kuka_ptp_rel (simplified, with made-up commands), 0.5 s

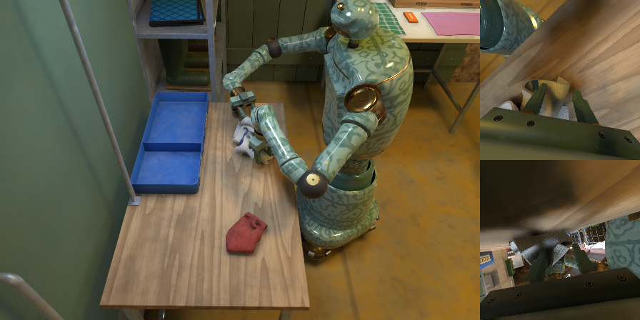R joints 78 31 -83 81 -60 78 -114, 470 -5 844, -45 83 -33, -88 -48 1, 48. L joints 67 48 -56 123 125 -133 -116, 430 210 830, -6 -5 -100, 76 64 -8, 51. Torso joints 213. Base. Camera 524 1145 1796, 0 -69 -72, -100 0 1

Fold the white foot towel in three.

R: PTP_REL {A1 -0.96, A2 -1.73, A3 0.08, A4 1.15, A5 -0.20, A6 -3.01, A7 2.26}
R: GRIP(25.9)
L: PTP_REL {A1 -2.98, A2 -0.70, A3 -0.21, A4 0.70, A5 -4.35, A6 1.04, A7 -0.47}
L: GRIP(25.2)
